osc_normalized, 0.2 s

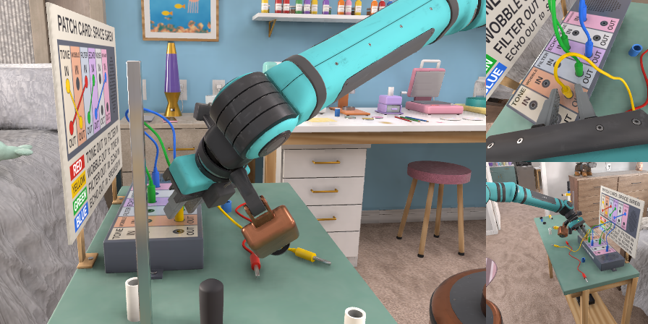R 858 316 74, 51 -48 -71, -68 -73 0, 27. Camera 725 934 300, 6 -97 -24, -100 -6 1

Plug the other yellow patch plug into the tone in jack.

[-0.038, 0.038, 0.052, 0.004, 0.005, 0.000, 0.51]
